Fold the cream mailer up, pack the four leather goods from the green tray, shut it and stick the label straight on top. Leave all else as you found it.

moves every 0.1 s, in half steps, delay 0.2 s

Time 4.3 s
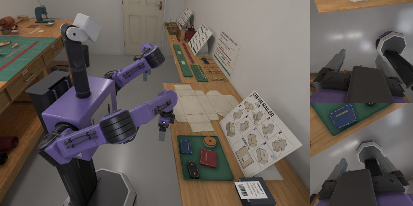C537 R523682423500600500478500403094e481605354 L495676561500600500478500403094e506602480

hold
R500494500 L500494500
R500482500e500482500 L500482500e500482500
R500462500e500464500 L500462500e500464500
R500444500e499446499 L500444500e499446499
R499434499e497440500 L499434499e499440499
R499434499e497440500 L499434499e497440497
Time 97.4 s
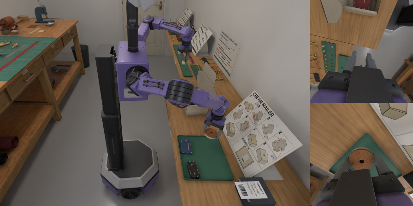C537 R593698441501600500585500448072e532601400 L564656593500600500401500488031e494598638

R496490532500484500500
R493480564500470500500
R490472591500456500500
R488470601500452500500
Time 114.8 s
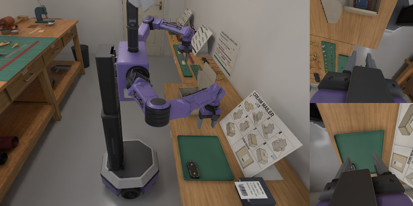C537 R577678432501600501599499512067e508618383 L564656593500600500401500488031e494598638

R439554380
R462564373498502502500e417602537
R479572371498502502500e441584538
R491576370e461574538
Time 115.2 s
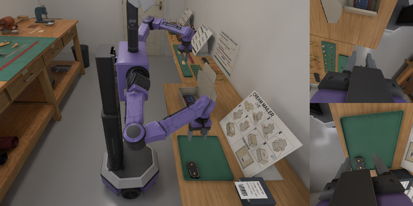C537 R564684415501600501599499512067e488648383 L564656593500600500401500488031e493598638

R493572382498502502500e476552530
R495550419
hold
R498510484
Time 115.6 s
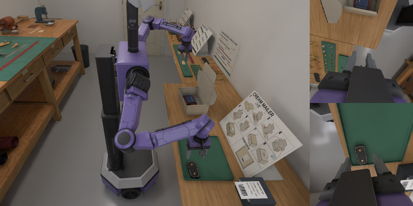C537 R562696395501600502599499511067e480661388 L564656593500600500401500488031e493598638

hold
hold
R500534500498496500500
R502564500500494500500e493514509
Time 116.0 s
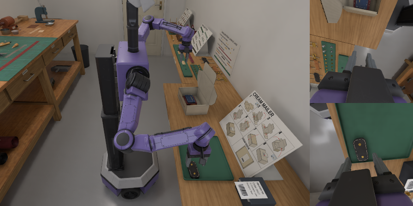C537 R561699390501600501599499511067e479662390 L564656593500600500401500488031e494598638

R500582500500494500500
R502574498
R500550500
R500526500
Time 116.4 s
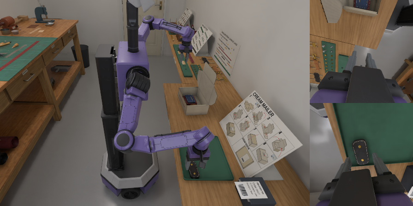C537 R561705390500600501599500512067e478664391 L564656593500600500401500488031e494598638

hold
hold
hold
R500500500500500500470
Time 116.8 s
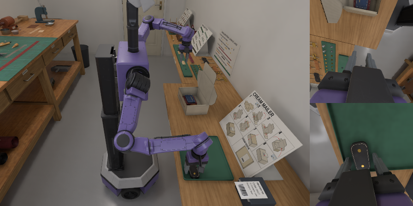C537 R561713390500600501599500514067e478666392 L564656593500600500401500488031e494598638

hold
hold
hold
R500496500
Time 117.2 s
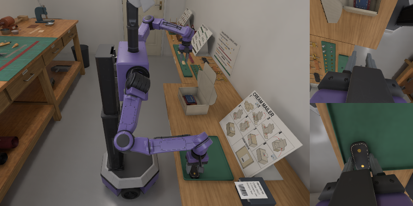C537 R561713390500600501599499514047e478666392 L564656593500600500401500488031e494598638

R500484500
R500464502e503486490
R499432508e504470480
R496408518e505456474
R496420518e505460476
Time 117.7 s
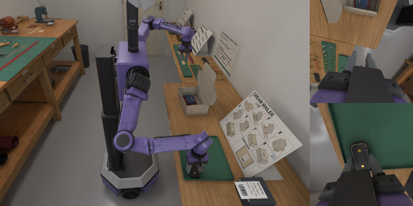C537 R561711390501600500599499514047e478665392 L564656593500600500401500488031e494598638

hold
hold
hold
hold
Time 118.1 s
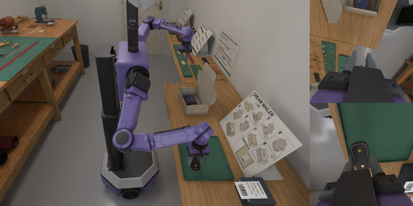C537 R561699392501600500599499514047e478660388 L564656593500600500401500488031e494598638

hold
R510472533
R523444565
R532422592
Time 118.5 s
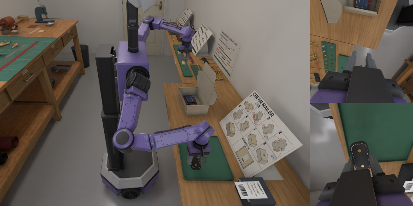C537 R561698392500600501599500514047e478659388 L564656593500600500401500488031e494598638

R534418605
R540426611
R547438614502498500500
R557466615
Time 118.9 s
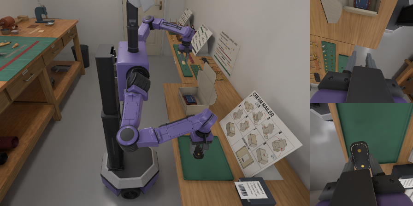C537 R564690402501600500599499514047e485650383 L564656593500600500401500488031e494598638

R567492614
R576512611
R580520610
R582524612
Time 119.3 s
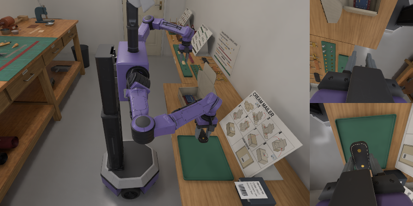C537 R572681420500600500599500514047e501630381 L564656593500600500401500488031e494598638

R577524618
R560520626
R539514633
R516504639
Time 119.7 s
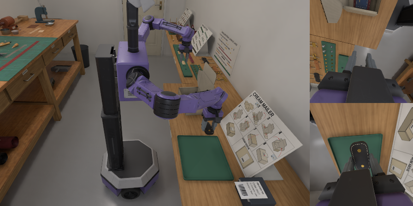C537 R586685439499600500599501514047e522607391 L564656593500600500401500488031e494598638

R500498641e571466587
R490496642e563472586
R486496641e558476589
R486496641e556480595
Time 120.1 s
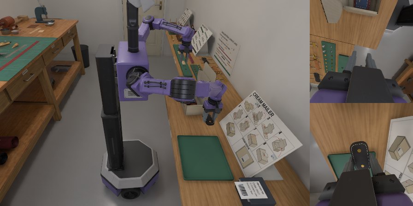C537 R590687458500600500599500514047e536599405 L564656593500600500401500488031e494598638

R484496643e551482600
R482498643e546488606
R482498643e542492609
R482500641e536496611
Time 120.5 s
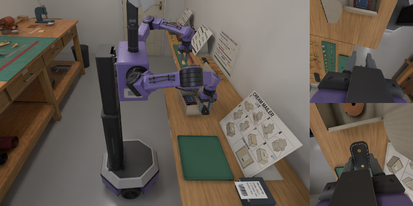C537 R588686483500600500599500515047e545595420 L564656593500600500401500488031e494598638

R484502639e531504612
R486528623e528518604
R488558601e528536592
R493594564e528552572
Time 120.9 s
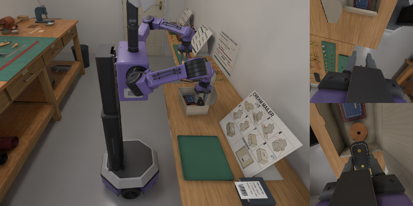C537 R585686505500600500599500515047e551594438 L564656593500600500401500488031e494598638

R496612534e527562549
R499602510
R500576502
R502544498
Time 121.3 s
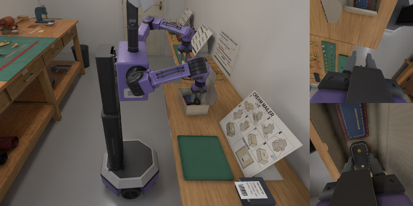C537 R583698518500600500599500514047e556601451 L564656593500600500401500488031e494598638

hold
hold
hold
R500500500
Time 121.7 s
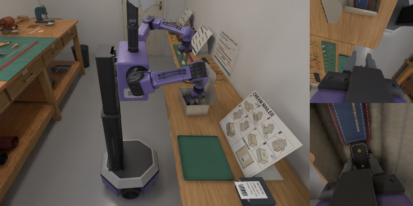C537 R583708519500600501599500514047e558606453 L564656593500600500401500488031e494598638

hold
R500500500500500500515
hold
hold
hold
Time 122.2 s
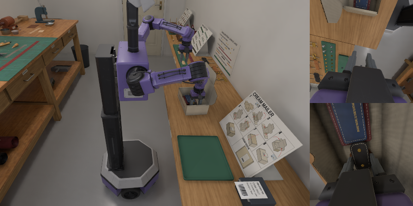C537 R583708519500600501599499514062e558606453 L564656593500600500401500488031e494598638

R500482500 L512484487500500500491
R498454500 L530458467
R496426498504500500500 L548432447500498500488
R493410491510500501500e483456452 L560418434e559440438
R490410481516498504500e480462427 L563412429500498500493e562442431
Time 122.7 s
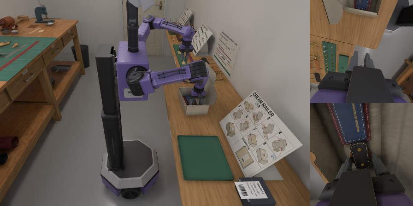C537 R583706519500600501599499514062e557605453 L566654592500600500401500488022e495596637

R487418470524500505500e477474405 L565412427498498500500e561448426
R485436458528500505500e475486388 L569422425498498500494e561454420
R482458446532500506500 L575440422498496498500e566464415
R481480437534500506495 L578462412500498496500e570476413
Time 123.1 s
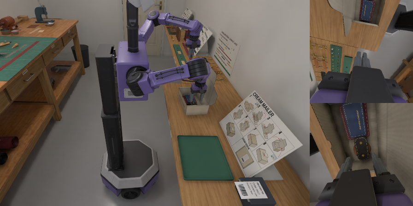C537 R582692516499600508599499515062e554598443 L576640581500600500401500487006e505586626

R481496433534500506500 L580486402501498490500
R481508437534500506493 L576500396501500488500
R482520444534500506500 L575510394502500484500
R485522458528500503500 L561510410502500486500
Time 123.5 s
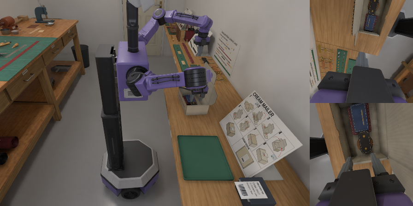C537 R579687507497597526599499514057e549600423 L588632568501600500401501486000e516581612

R489518475518500502500 L539508442
hold
hold
hold
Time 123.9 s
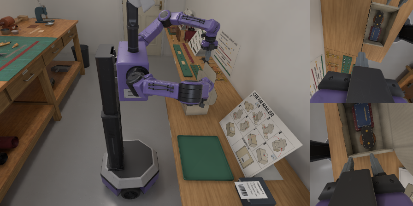C537 R577689500495591540599499514050e543607409 L597633554507600501401507486000e524581600

hold
hold
hold
R500508502 L502514500
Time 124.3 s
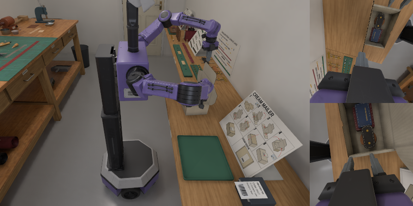C537 R576690500495591542599499514050e543608408 L599634553508600501401508486000e525581599

R499516506 L502526502
R499522506 L492530501
R501522506 L478524497e492504521
R500518504 L447518492e476494533
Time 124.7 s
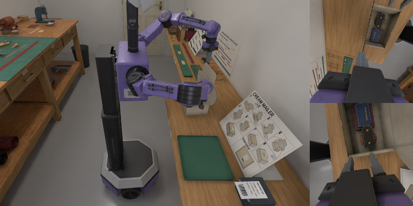C537 R576691500495591542599499514050e543608408 L599635552508600501401509486000e525581599

R498514504 L419516487
L415522486
L429530490
R502506500 L451536492
